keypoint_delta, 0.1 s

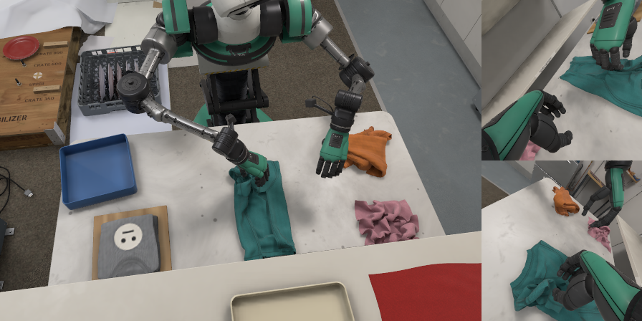R 51 1020 589, -12 99 0, 99 12 2, 24, tips 15 28 124, 21 66 125, 4 67 125, -13 66 122, -28 68 110. L 273 972 597, 1 100 0, 31 0 95, 36, tips 15 -22 124, 21 -72 126, 4 -72 126, -13 -72 122, -28 -74 110. Base. Camera 1093, 1 85 53, 100 -2 0

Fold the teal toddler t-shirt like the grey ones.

R477486498503501501513499501t500499500i500500500m500500500r500501500l500501500 L500500500501500504498500496t500501500i500499500m500500500r500501500l500500500 B500500500
